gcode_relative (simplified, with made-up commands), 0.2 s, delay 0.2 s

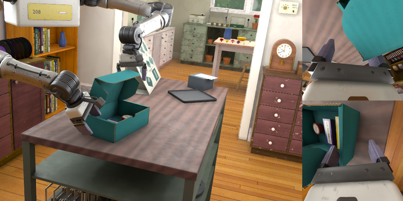R 616 -93 926, 4 56 -83, 56 -70 -44, 80. L 506 161 1035, 8 5 -100, -49 -87 -8, 90. Base. Camera 1555 -657 1371, -71 63 -31, 64 76 8

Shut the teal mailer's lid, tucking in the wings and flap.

T1 G91 G1 X1.4 Y-3.5 Z3.3 A0.0 B0.0 C0.0 S79.9
T2 G91 G1 X1.6 Y-4.9 Z4.0 A-0.6 B1.3 C-1.7 S69.6
